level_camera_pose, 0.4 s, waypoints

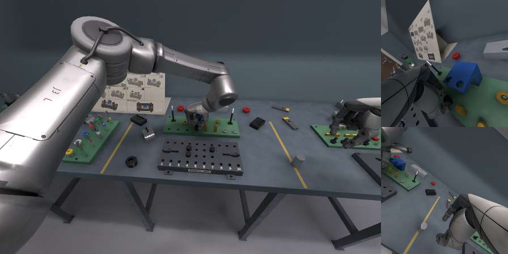R 412 279 286, 0 100 0, 9 0 100, 20, tips 14 25 134, 17 75 135, 7 47 80, -11 43 71. L 26 416 499, 0 100 1, 82 1 -57, 5, tips 16 -35 134, 17 -65 136, 7 -48 69, -11 -45 61. Base. Head 5 40. Camera 463, 0 65 76, 100 0 0
R603570322500600500509500600020t500500500i500500500m500500500r500500500 L507604375500600501582501443005t500500500i500500500m500500500r500500500 B500500500 E500500

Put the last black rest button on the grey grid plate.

R603570321t500501500m499500500 L511595363500600501582500443000t501486496i502514495m500500499r500500499
